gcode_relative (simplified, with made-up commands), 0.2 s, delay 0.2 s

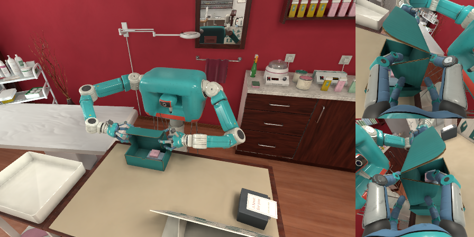R 422 -119 174, -30 91 -29, 41 -15 -90, 67, tips 0 -40 123, 39 0 123, 0 40 123, -39 0 123. L 407 86 170, -17 -94 -29, -40 -20 89, 66, tips 0 41 123, 39 0 123, 0 -39 123, -40 0 123. Base. Camera 1104 426 817, -78 -29 -56, -32 94 -4

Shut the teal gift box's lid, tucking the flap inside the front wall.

T1 G91 G1 X9.8 Y0.2 Z-9.7 A-0.7 B7.8 C0.0 S65.1
T2 G91 G1 X9.5 Y0.6 Z-9.9 A-0.5 B7.6 C-0.1 S65.2
